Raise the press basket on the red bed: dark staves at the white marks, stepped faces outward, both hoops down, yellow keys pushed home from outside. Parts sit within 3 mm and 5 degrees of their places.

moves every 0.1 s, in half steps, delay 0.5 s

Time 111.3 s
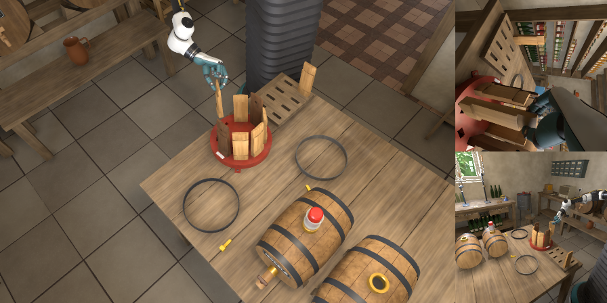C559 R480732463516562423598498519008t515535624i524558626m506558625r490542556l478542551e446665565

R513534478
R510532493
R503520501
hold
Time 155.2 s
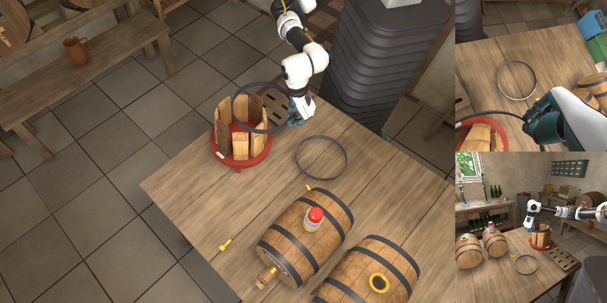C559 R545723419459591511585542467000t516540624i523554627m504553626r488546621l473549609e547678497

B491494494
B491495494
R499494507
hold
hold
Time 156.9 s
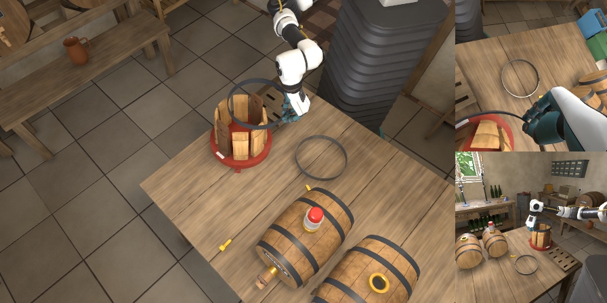C559 R541723423459591511584542466000t516540624i523554627m504553626r488546621l473549609e544678501

R473528513
R496542506
R501534502
R503516501
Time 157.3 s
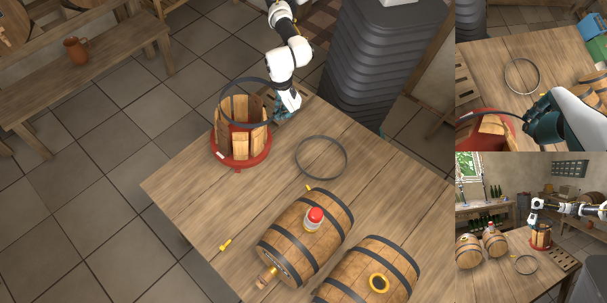C559 R533720425461592510586540469000t516540624i523554627m504553626r488546621l473549609e541671503

R504502503
hold
hold
hold
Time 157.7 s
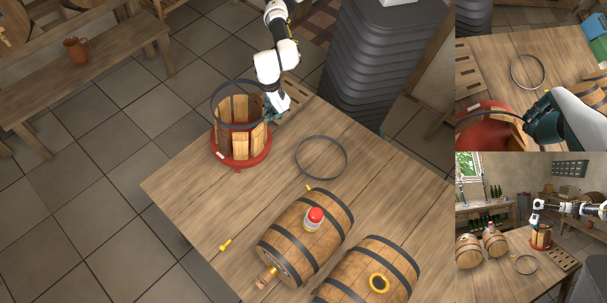C559 R527726427462592509587539471000t516540624i523554627m504553626r488546621l473549609e540669505

hold
R502500504497500504500
R502506504496500504500
R502512504496500504500
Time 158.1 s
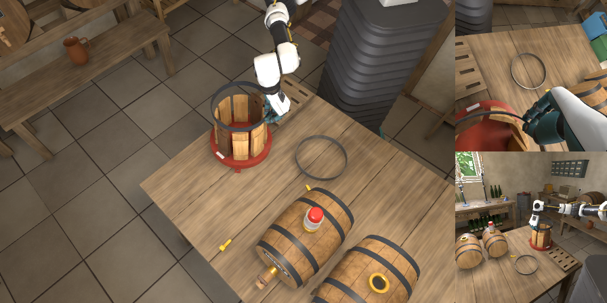C559 R527728427461592509587540471000t516540624i523554627m504553626r488546621l473549609e540672504

R504516503
R504520503
R505524502
R505528502
R507530501
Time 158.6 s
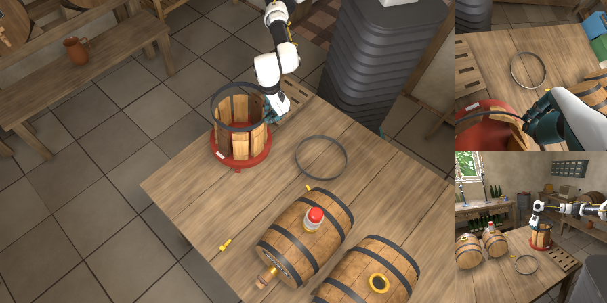C559 R527729427461592508587540470000t516540624i523554627m504553626r488546621l473549609e540670506

R505528502
R505526502
R501520502
R499518503
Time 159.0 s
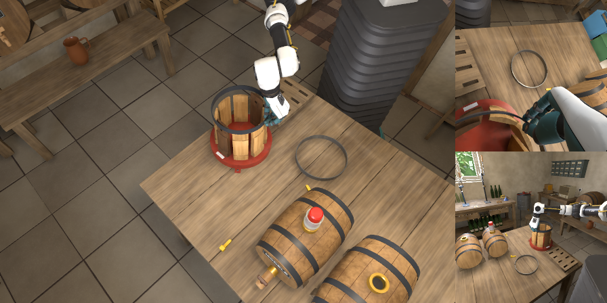C559 R527734427460592507587540470000t516540624i523554627m504553626r488546621l473549609e541674506

R499508503
hold
hold
hold
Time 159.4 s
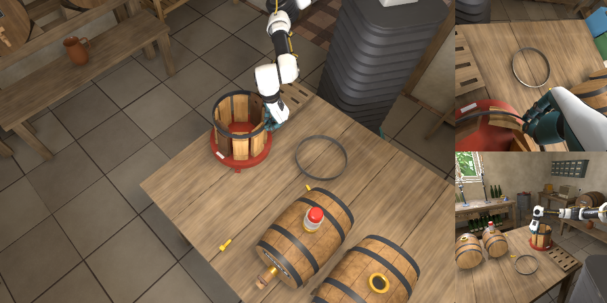C559 R527740427460592507587540470000t516540624i523554627m504553626r488546621l473549609e543679505

hold
hold
hold
R502492504
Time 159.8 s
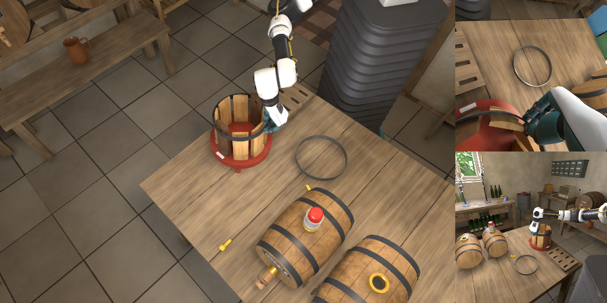C559 R527744427460592507587540470000t516540624i523554627m504553626r488546621l473549609e545682505

hold
hold
hold
R503502501
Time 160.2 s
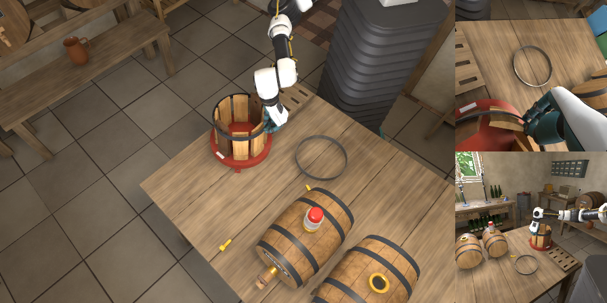C559 R527743427460592506587540470000t516540624i523554627m504553626r488546621l473549609e545682505

R503508501
R503512501
R503510501501502502500
R504512503
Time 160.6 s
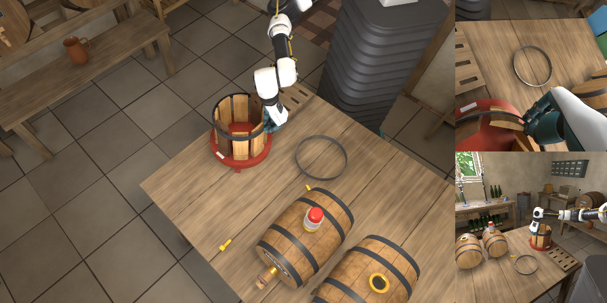C559 R527743427460592506587540470000t516540624i523554627m504553626r488546621l473549609e545681505

R502512504
hold
R503500501
hold
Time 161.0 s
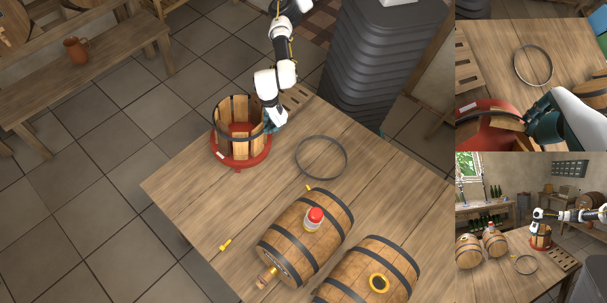C559 R527745427460592507587540470000t516540624i523554627m504553626r488546621l473549609e546683504

hold
hold
R502496504501500506500t499505498i498491497m500497498r500501500
R502498504503500510500t500512496i497488496m500495498r500499500
